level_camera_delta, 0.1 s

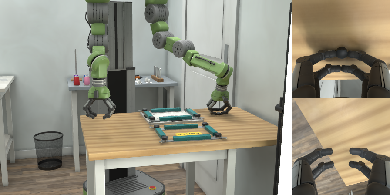R -207 435 1626, 0 100 0, 99 0 -15, 37, tips 18 -26 130, 18 26 131, -18 26 131, -18 -26 130. L 390 507 1995, -4 96 27, -99 0 -15, 23, tips 19 20 129, 18 -19 129, -18 -7 124, -18 7 124. Base. Camera 509, 0 20 98, 100 0 0

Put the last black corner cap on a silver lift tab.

R500500500500500500501i500500500m500500500r500501500 L499497500500500500485t500491498i500513496m500501501r500499501 B500500500
